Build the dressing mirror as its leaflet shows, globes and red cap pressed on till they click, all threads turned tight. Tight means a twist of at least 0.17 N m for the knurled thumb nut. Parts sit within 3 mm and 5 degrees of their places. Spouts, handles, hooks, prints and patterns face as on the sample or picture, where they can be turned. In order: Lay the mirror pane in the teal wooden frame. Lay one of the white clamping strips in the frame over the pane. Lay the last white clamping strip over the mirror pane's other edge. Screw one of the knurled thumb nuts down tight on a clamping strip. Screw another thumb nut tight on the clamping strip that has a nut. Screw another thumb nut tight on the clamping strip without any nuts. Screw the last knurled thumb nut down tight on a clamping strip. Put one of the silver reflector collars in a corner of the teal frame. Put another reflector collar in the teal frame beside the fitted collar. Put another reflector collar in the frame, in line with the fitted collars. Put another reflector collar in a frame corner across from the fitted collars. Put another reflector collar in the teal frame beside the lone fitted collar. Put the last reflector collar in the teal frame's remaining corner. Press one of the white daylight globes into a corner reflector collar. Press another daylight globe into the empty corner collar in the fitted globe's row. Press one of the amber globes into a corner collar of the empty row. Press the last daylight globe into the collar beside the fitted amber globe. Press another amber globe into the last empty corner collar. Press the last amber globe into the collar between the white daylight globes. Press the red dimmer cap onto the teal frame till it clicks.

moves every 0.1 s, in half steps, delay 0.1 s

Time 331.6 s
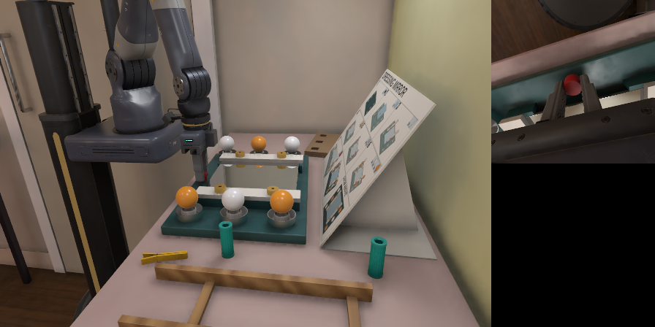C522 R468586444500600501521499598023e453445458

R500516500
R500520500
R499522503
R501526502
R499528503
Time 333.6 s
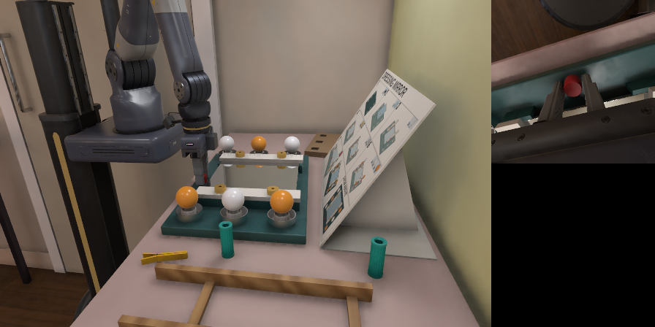C522 R468588443500600500520500598033e455447456

hold
hold
R498488501
R498470501
R498448501
R498430501
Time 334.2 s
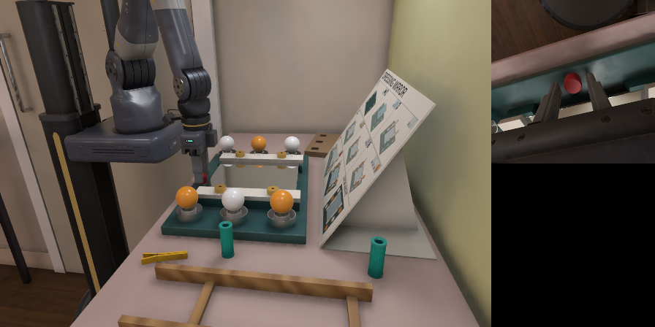C522 R468585443500600500520500598038e452445458

R496422500
R491420501
R488432503
R486446504
R486462504
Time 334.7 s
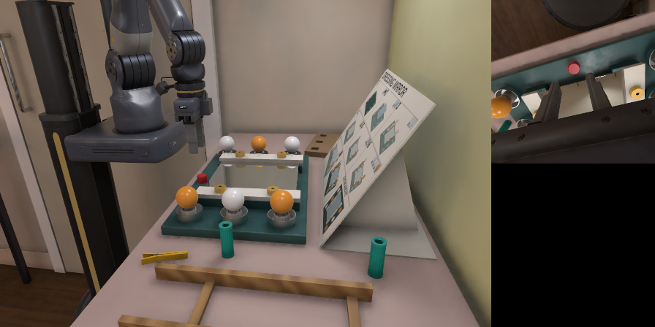C522 R466566444500600500520500598038e436434474

R489474502
R493486500
R497494499
hold
hold
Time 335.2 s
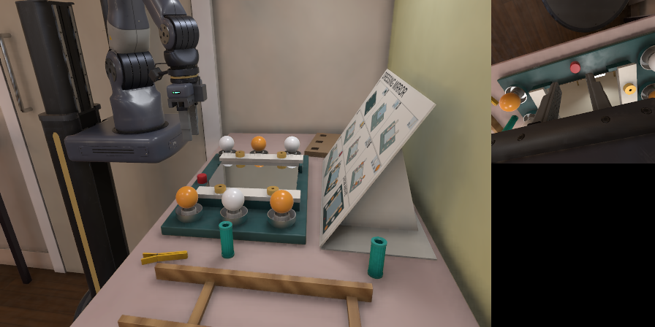C522 R464559444500600500520500598038e430432480

hold
hold
hold
hold
hold
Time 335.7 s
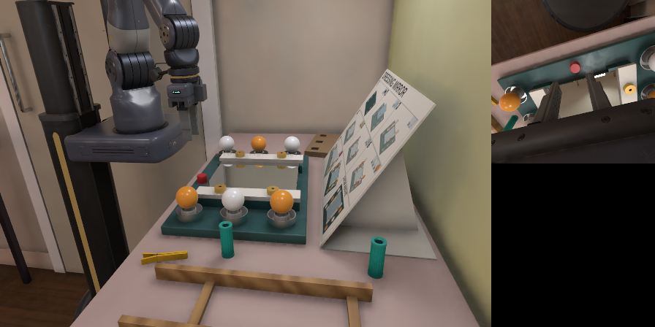C522 R464559444500600500520500598038e430432480

hold
hold
hold
hold
hold
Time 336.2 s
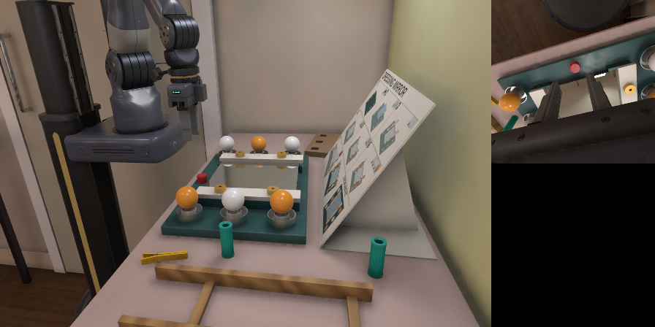C522 R464559444500600500520500598038e430432480

done
